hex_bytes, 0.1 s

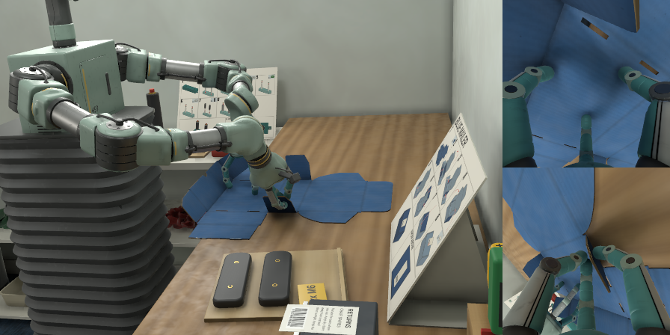R 33 528 1392, 32 83 46, -89 43 -14, 7, tips 0 -7 147, 17 9 148, -7 4 148. L -58 566 1618, -1 100 0, 69 1 73, 98, tips 0 57 147, 50 -28 147, -50 -29 146. Base. Camera 583, -3 30 95, 100 9 0

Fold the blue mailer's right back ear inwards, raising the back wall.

7D07E87FD7898B47DCFFF80080C8028008008008008008008008008008008008004958008008007F07F57FF800800800800800800
